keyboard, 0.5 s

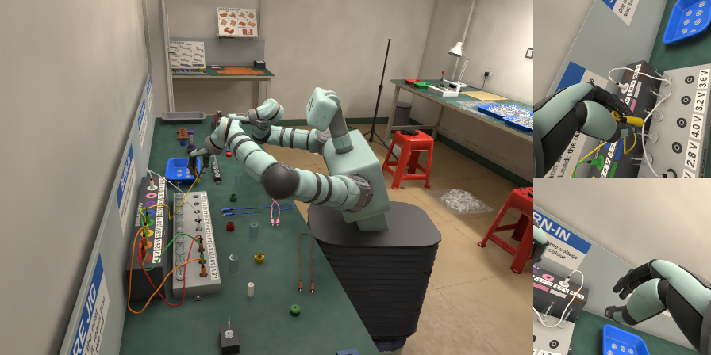R -138 469 1267, -54 81 -22, -84 -53 11, 21, tips 13 22 105, 20 56 105, 6 56 105. L -204 544 1085, -11 99 -9, 93 7 -36, 3, tips 13 -31 104, 20 -50 106, 5 -44 104. Base. Camera 747, 2 45 89, 100 -5 0

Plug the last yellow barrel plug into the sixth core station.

R> d14 f31 w61 i10 q7 l18 L> f74 s17 k13 e14 j7 x3
